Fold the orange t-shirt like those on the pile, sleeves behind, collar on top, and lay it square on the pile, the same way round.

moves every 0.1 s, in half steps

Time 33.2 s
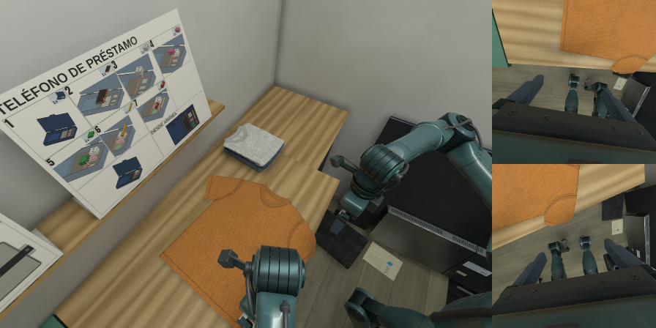C551 R566650327501600500566500575110e629611364 L511644275500600500567500575110e507601201

hold
B504502501
B514506502
B527511504
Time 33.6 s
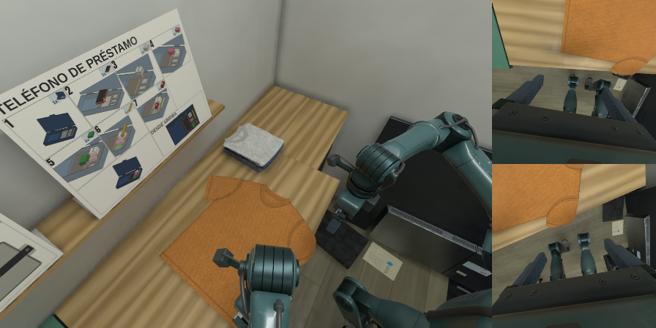C551 R562650328500600500566500575110e626611365 L507644275500600500566500575110e504601201

B539515507
B548519509
B553521509
B553521509
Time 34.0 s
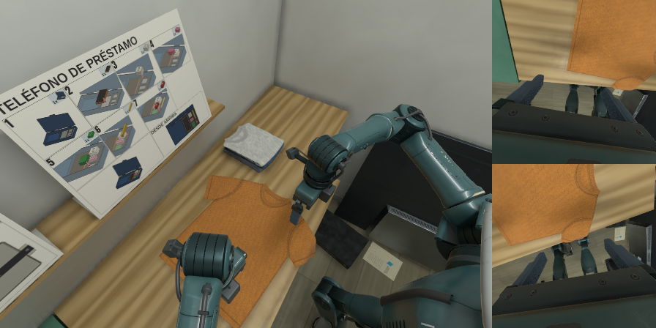C551 R537651334501600500564500577110e602611372 L484644280500600500564500577110e485601205

B550520509
B544518508
B535514506
B523509503
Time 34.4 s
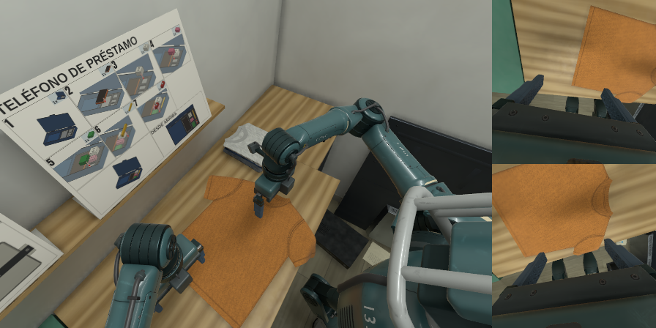C551 R517651339501600500562500578110e579611379 L464644284500600500563500578110e466601209

B509504501
hold
hold
hold
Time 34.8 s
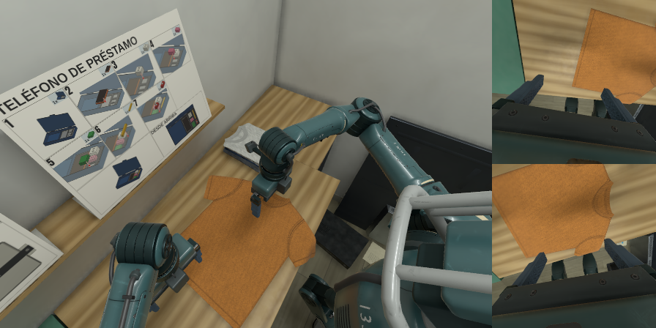C551 R516650339501600500562500578110e576611379 L464644283500600500563500578110e463601209

hold
hold
hold
R499504504500504500500 L499504501500504500500
R498508509500508500495 L496508504500508500495
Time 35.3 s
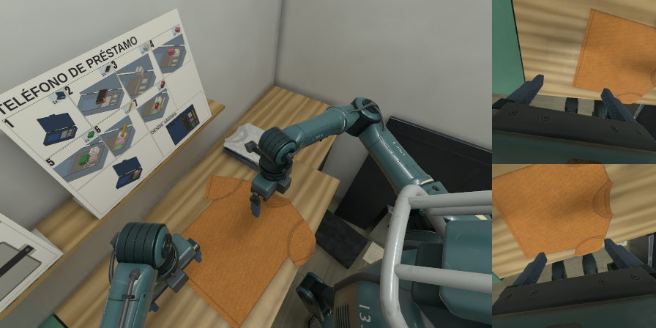C551 R516651339501600500563500578110e577612379 L463644284500600500564500577110e463601209

R497514516500514500500 L495516509500514500500
R496520523500520500492 L494524513500520500490
R494524527500526500500 L489530515500526500500
R495528530500530500495 L487534518500530500495
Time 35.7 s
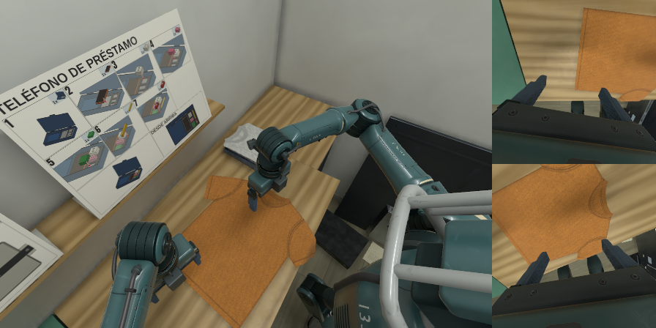C551 R515655344501600500574500567101e578614380 L462649286500600499574500567100e462603212

R493530532500532500500 L487534518500530500500
R492530533500532500495 L488534519500530500495
R493530532500530500500 L488534519501532501500
R495530533501530501495 L488534516501532501495
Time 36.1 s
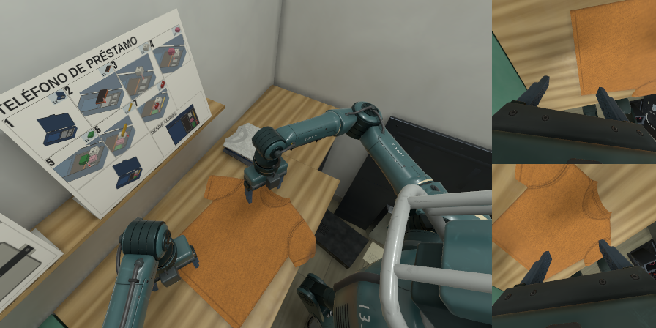C551 R513662351501600500588499548091e580617382 L459657290500600500588500547090e461607215

R493528532501530501500 L488534516500530500500
R492528533500530500495 L490534518500530500495e497512519
R492530533500530500500 L488534519500530500500e498508517
R493530532499530501495 L487534518500530500496
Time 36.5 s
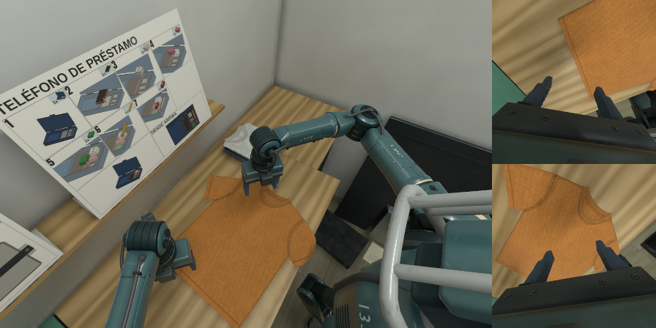C551 R512668358501600500597499526081e581620383 L456665294500600499597500525080e460610219

R493528532499532501500 L488534516501530501500
R495530533500532500495 L490534518501530501495
R495528533501530501500 L488534519500530500500
R493530532500530500495 L488534519500530500495
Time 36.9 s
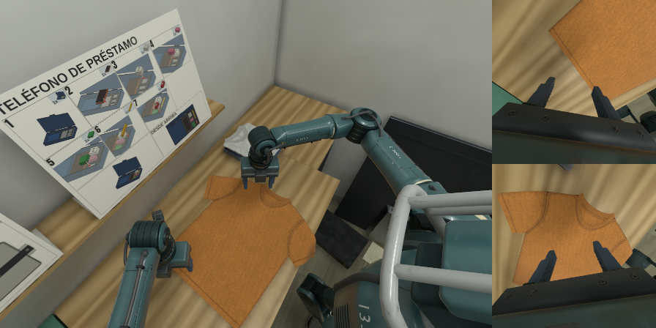C551 R510675365500600500600500502071e583623383 L454672298500600500600500501071e459614223

R493530532500530500500 L488534516500530500500
R493528532500530500495 L488534516501530501495
R493528532500530500500 L487534518501532501500
R492530533500530500495 L487534518500532500495
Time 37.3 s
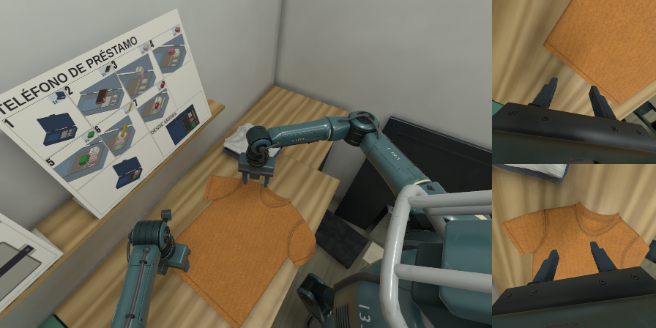C551 R509682373500600499598499478061e583626383 L451680302500600500597500478061e459619227

R492530533501532501500 L488534519500530500500
R493530532501532501495 L490534518500530500495e503510521
R493528532500530500500 L490534518500530500500
R493528532500530500497e491506498 L487532518501530501496
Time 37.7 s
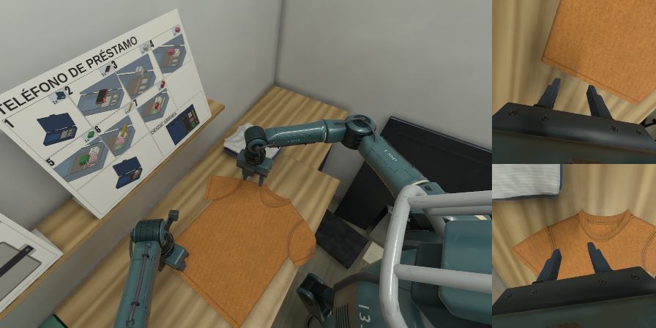C551 R507688380500600500589500455051e582629383 L448688306501600500589499455051e459622232

R493526529500528500500 L488530516501528501500
R494522524500522500500 L491526513500522500500
R498516517500516500500 L495518509500516500500
R499508510501510501500 L497510506501510501500
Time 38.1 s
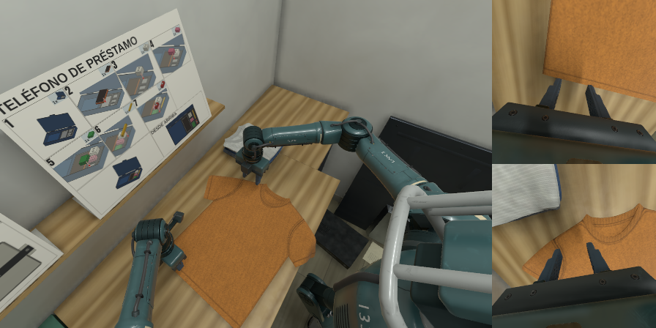C551 R506693385501600500580499440048e580631382 L446693309501600500580500440047e460625236

R499502504
hold
hold
R500504500 L499504501
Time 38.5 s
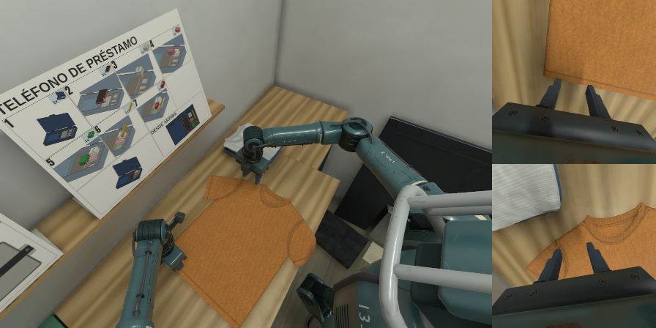C551 R506694386500600500579500439048e580631382 L446694309500600501579500439047e460626236

R500510500 L500510500
R500518500 L500518500
R500524500 L499524499
R500530500 L500530500
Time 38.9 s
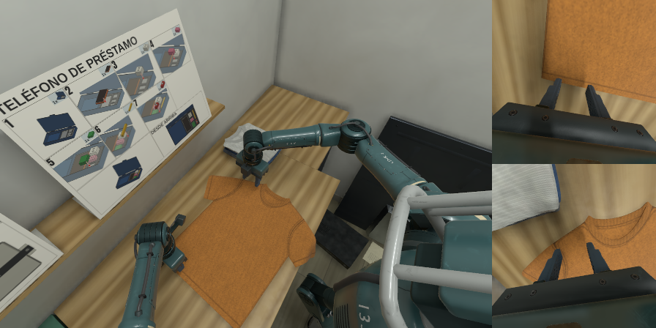C551 R506698386500600500579500439048e580633382 L446698309500600501579500439047e460628236

R500534500 L500534500
R500532500 L500532500
R500528500 L500526500
R500518500 L500520500
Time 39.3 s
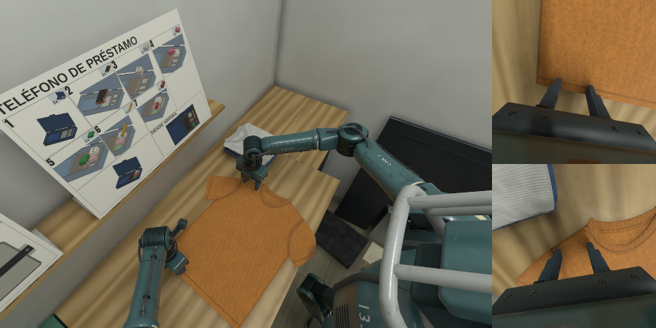C551 R506705386500600500579500439048e579636382 L446705309500600500579500439047e460631237

R499512499 L500512500
hold
R500502500 L500502500500500500497
L500500500500500500496
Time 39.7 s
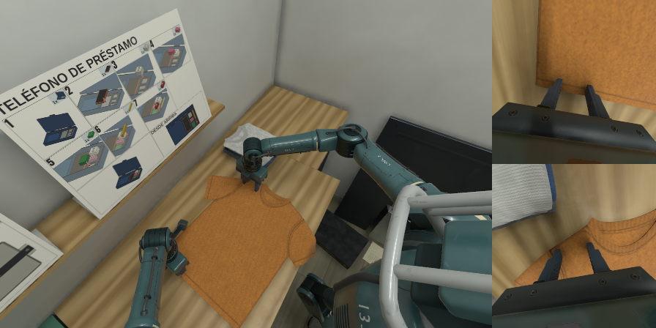C551 R506706386500600500579500439048e579636382 L446706309500600501579500439043e460632237

hold
L500500500500500500503
hold
hold
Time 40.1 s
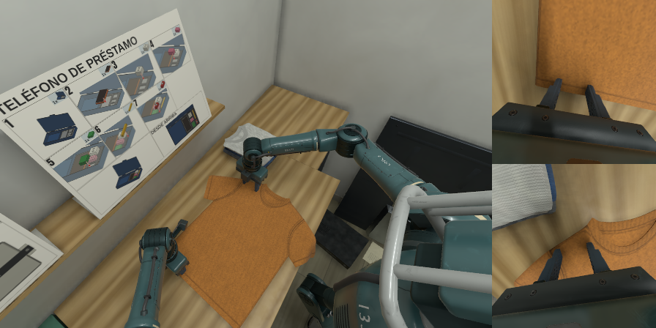C551 R506706386500600500579500439048e579636382 L446706309500600501579500439046e460632237

hold
R500502500 L500504500
R500504500 L500506500
R500504500
R500502500500500500497
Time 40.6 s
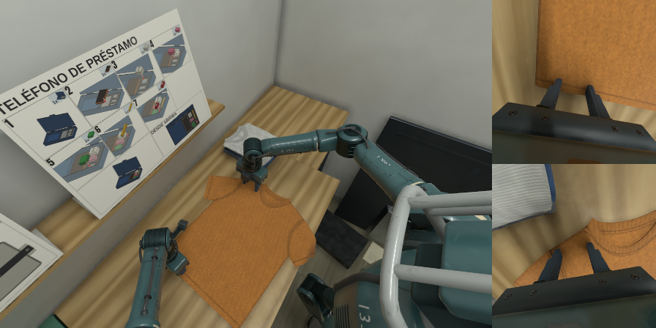C551 R506706386500600500579500439048e579637382 L446706309500600501579500439046e460632237

hold
hold
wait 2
R500504500
R499506501
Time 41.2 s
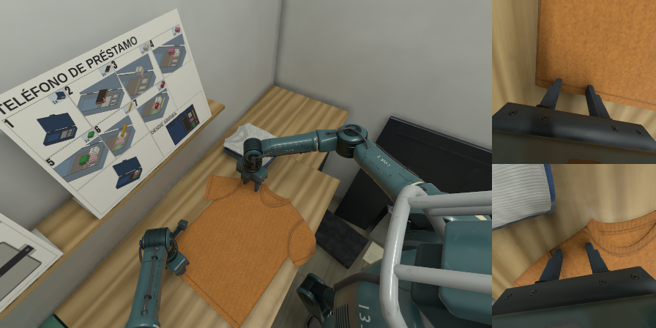C551 R506707386500600500579500439045e579637382 L446706309500600501579500439046e460632237

hold
R500504500
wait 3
R500504500500500500493 L500504500499500499492
hold
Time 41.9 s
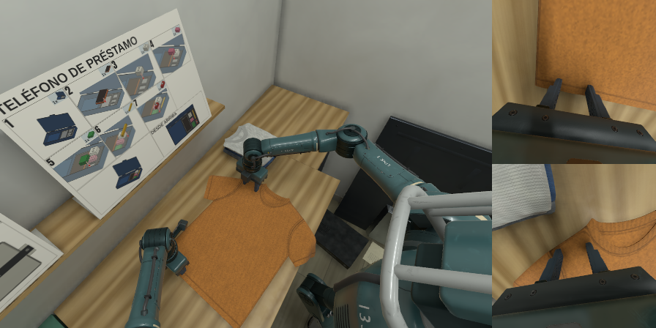C551 R506707386500600500579500439041e579637382 L446706309500600500579500439043e460632238

hold
hold
R499504501500500500493 L500506500500500500493
hold
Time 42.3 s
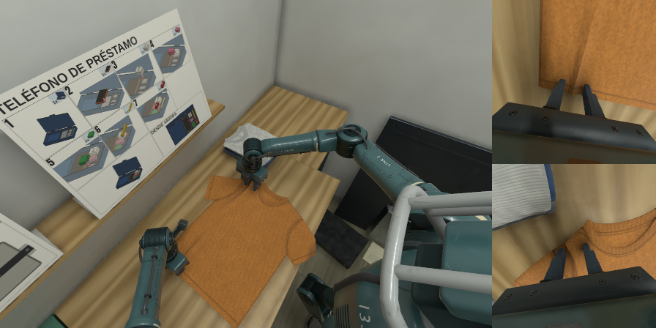C551 R506707386500600500579500439031e579637381 L446706309500600500579500439031e460632238

R500504500
hold
hold
R500504500500500500493 L500504500500500500492
hold
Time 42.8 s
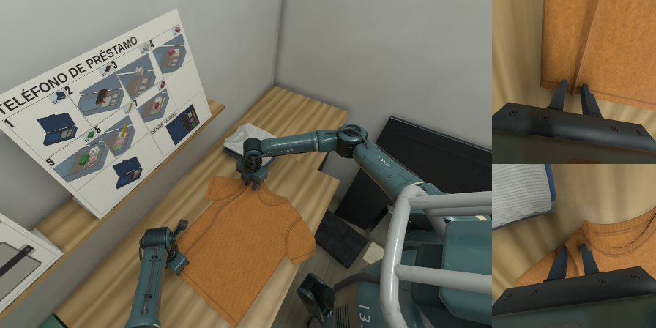C551 R506707386500600500579500439024e579637381 L446706309500600500579500439023e460632238

hold
hold
R500504500500500500493 L500504500500500500494
hold
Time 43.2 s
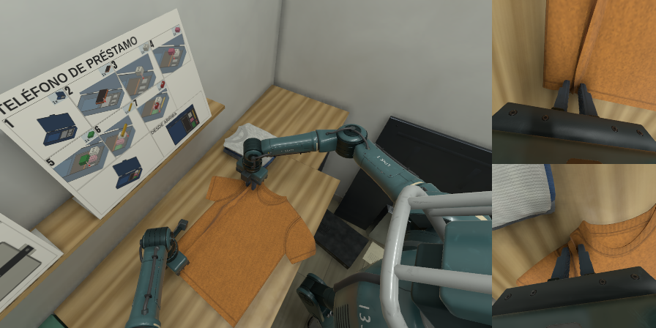C551 R506707386500600500579500439017e579637381 L446706309500600500579500439018e460632238

hold
hold
R499504501500500500492 L499506499500500500491
hold
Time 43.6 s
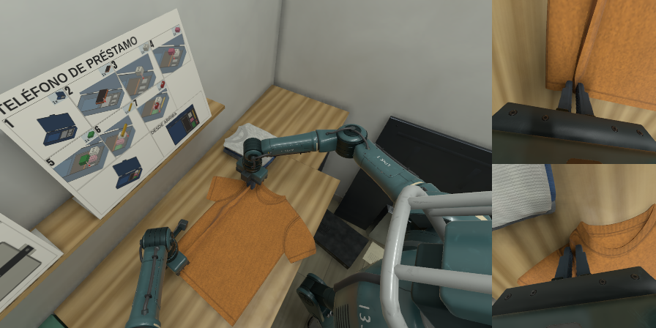C551 R506707386500600500579500439009e579637381 L446706309500600500579500439008e460632238

R500504500
hold
R500504500500500500495 L501504499500500500495
hold
L499506499
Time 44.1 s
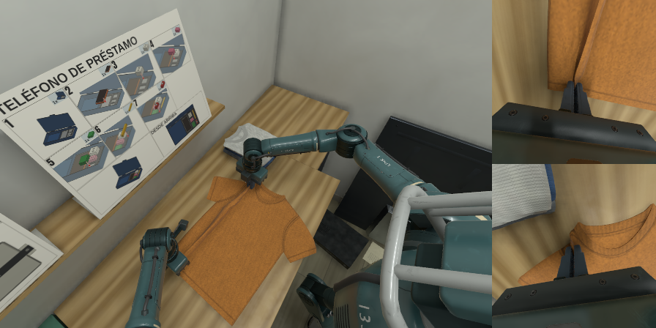C551 R506707386500600500579500439004e579637381 L446706309500600501579501438004e460632237

hold
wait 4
R501500501 L499500499e500492500
R501494501 L499494499
R503482500 L501484499
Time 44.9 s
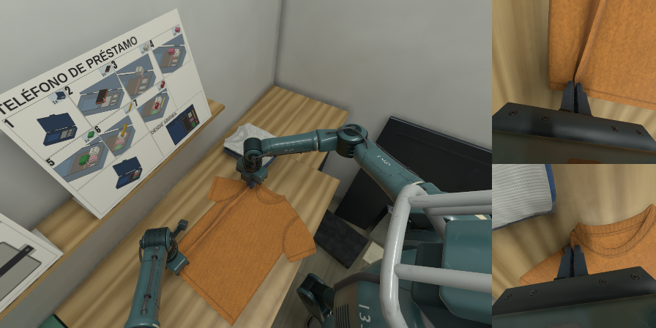C551 R506706386500600500579500439004e579636382 L446706309500600500579500438004e460631237

R501470499 L503472497
R503462497 L503462497
R505456497 L504458498
R505452497 L503454497
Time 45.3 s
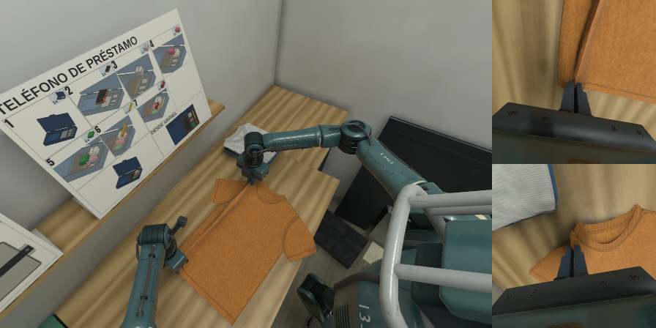C551 R507698385500600500579500439004e581633383 L447698309500600501579500438004e460628236

R504450496 L504450496
R504444496 L507446495499500499500
R508442494 L508442494e501466490
R511440494 L508440494
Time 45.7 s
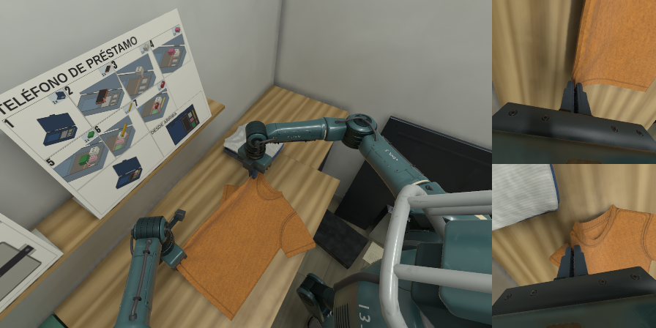C551 R508686384500600500579500439004e583628383 L448686308500600500579500438004e459622234

R511438494 L509438492
R509436492 L511436491
R511434491 L511434491
R512432489e506464500 L511432491
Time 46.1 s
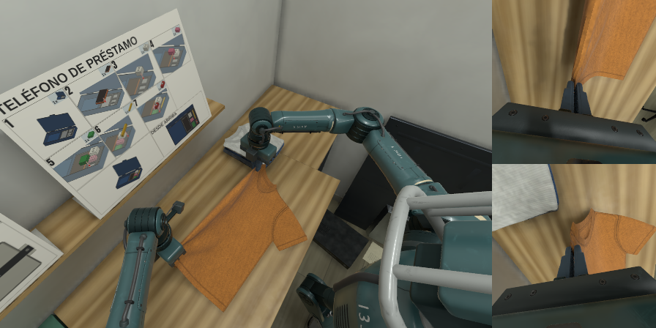C551 R510671382499600500579500439004e585622384 L450672306500600500579500438004e460616231

R514432491 L514430491
R512434492500500497500 L511432491
R511434491 L511434491
R508434491 L509434492e508466494
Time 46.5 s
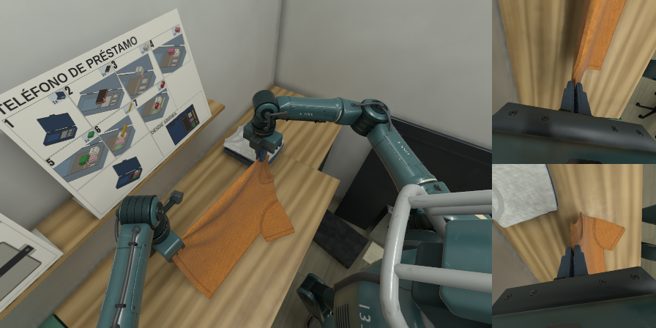C551 R513656381500600500579500439004e586615383 L453656304500600500579500438004e461609229

R509436492 L509436492e510466495
R508440494e504466493 L508438494e508472500
R507442495e504456490 L507442495e508474500
R507442495e504452487 L507444495
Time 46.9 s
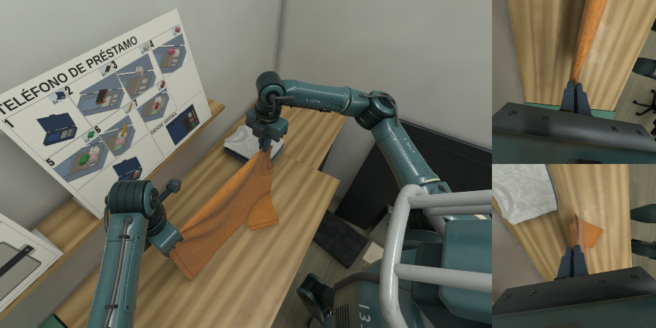C551 R515642379500600500579499439004e586607382 L455643302500600500579500439004e463602229

R507444495e505452486 L504444496
R504446496e503454484 L504444496
R504446496e502456483 L505446497
R505446497e502456480 L505448497e516470503
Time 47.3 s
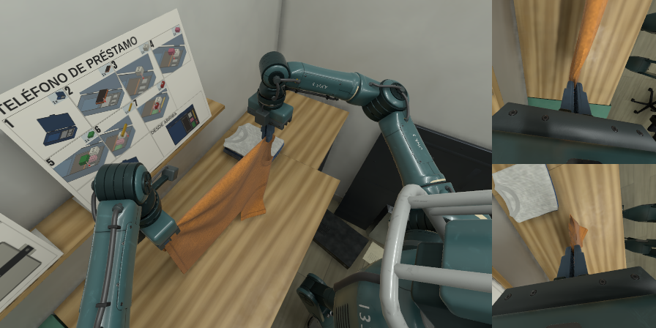C551 R516630378500600500579500439004e587597378 L456630301500600500579500439004e465597230

R504448498e500458479 L503448497e519464503
R503454497e499462480 L503454497e516468503
R501462499e500466482 L501462499e514472502
R500474500e499480486 L501474499e514476502
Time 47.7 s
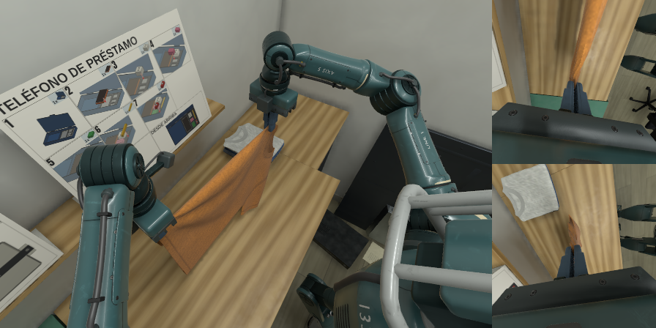C551 R516620378500600499579499439004e587588374 L456620301500600500579500439004e468589231

R500484500 L500484500e511482499
hold
R500498500 L500498500
L500500500
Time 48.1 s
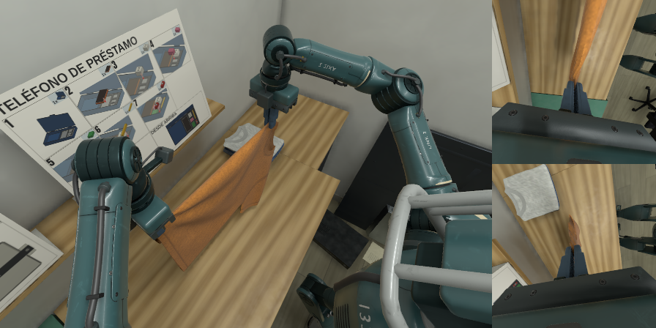C551 R516617378500600499579500439004e587587373 L456618301500600500579500439004e470587231

hold
hold
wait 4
R501502499 L501502499
R503506497 L503506497
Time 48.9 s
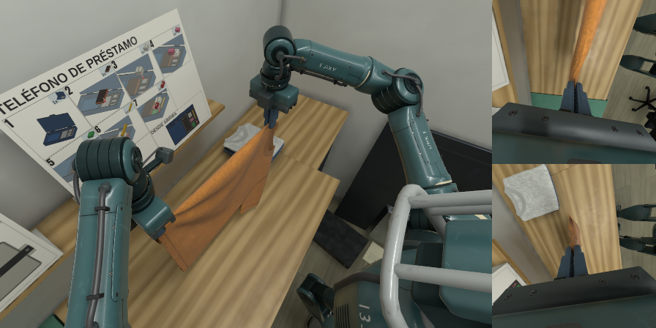C551 R517618377500600499579500439004e587587373 L457618301500600500579500439004e470587231

R507510495 L505510494
R508514494 L508514494
R511518491 L512518492
R515520489 L515522489
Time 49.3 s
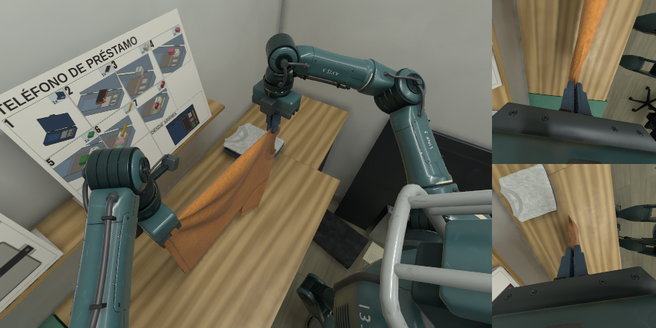C551 R519621376500600500579500439004e590588375 L459622299500600500579500439004e469588228

R516522488 L515522486
R518526486 L516524485
R519528485 L519526485
R523530483 L523530483
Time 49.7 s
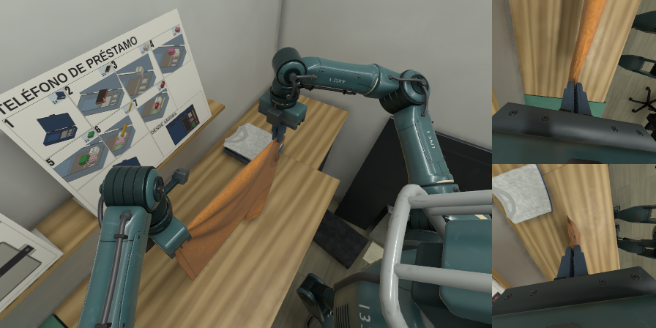C551 R523627373500600500579500439004e594590377 L463627296500600500579500439004e467591224

R524530482 L523532480
R526532480 L524532479e497506470
R527534479 L527532479
R528534477 L528532477
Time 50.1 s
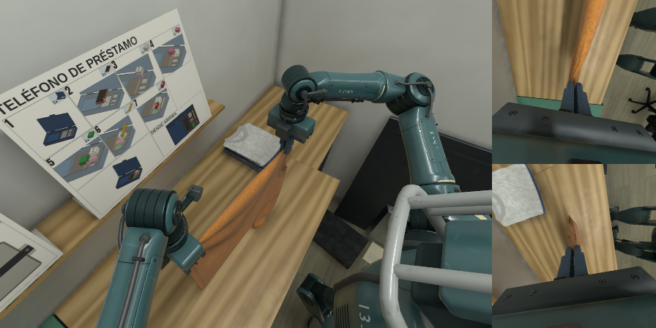C551 R529635368500600500579500439004e600594379 L469635291500600500579500439004e466592218

R528532477 L528534477
R527530479 L526532477
R526530480 L526530480
R524528482e523504502 L526526480
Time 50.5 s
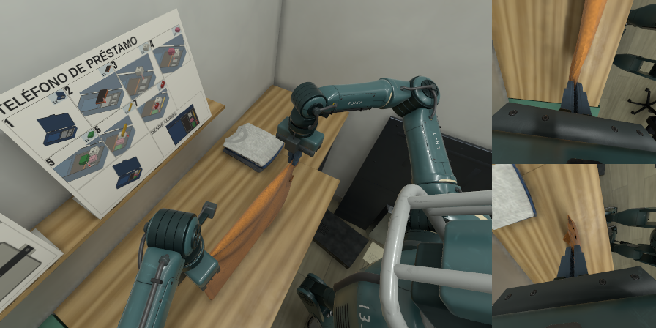C551 R535642363500600500579500439004e606597381 L475642287500600500579500439004e465595213

R524524482 L523524480
R523520480 L522522482
R522520482 L520518483
R520518483 L520516483
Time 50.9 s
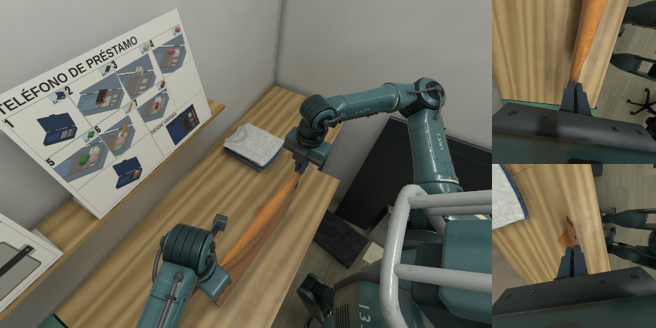C551 R540646359500600500579500439004e610598382 L480646283500600500579500439004e465597210

R522516485 L520518483
R522516485 L520518483
R519518485 L520518483e502500486
R519520485 L520518483
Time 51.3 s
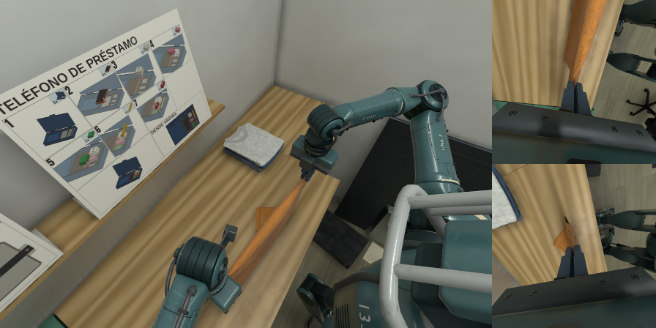C551 R545650356500600499579500439004e614600382 L485650279500600500579500438004e465598207

R520520483 L520520483
R520520483 L520522483
R519520485 L519520485
R520522486 L519520485
